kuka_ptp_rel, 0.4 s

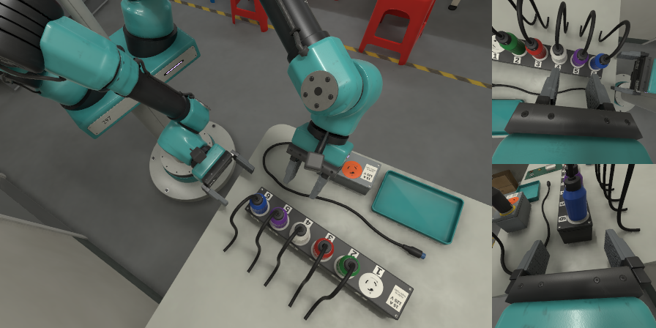R joints -21 60 117 19 -70 158, 656 -23 59, 96 14 -26, 15 -99 1, 94. L joints -10 57 59 23 55 97, 795 55 177, 12 -65 -75, -98 -18 0, 46. Camera 904 -97 671, -40 19 -90, 68 72 -15

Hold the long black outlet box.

R: PTP_REL {A1 0.11, A2 0.36, A3 -0.39, A4 -0.25, A5 -0.28, A6 0.48}
L: PTP_REL {A1 -0.67, A2 2.70, A3 -2.69, A4 -1.88, A5 1.97, A6 -0.20}
